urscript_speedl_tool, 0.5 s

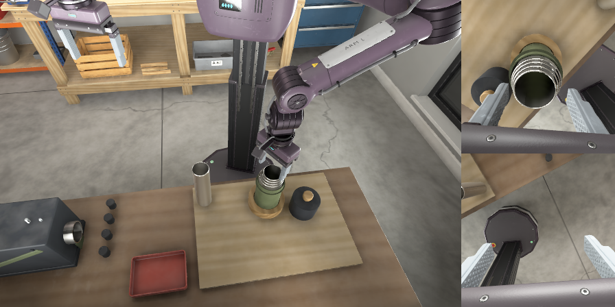R -308 363 577, 0 100 0, -97 0 22, 110. L 131 636 455, 0 100 0, -67 0 74, 70. Base. Camera 860, 1 78 62, 100 -2 0

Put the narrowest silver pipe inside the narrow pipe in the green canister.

speedl(in_tool([0.001, 0.002, 0.001, 0.00, 0.00, 0.00]), a=5) # right
rq_move(0) # right
speedl(in_tool([0.141, 0.135, -0.034, 0.00, 0.00, 0.06]), a=5) # left
rq_move(83) # left
set_base([0.000, 0.000, 0.000])
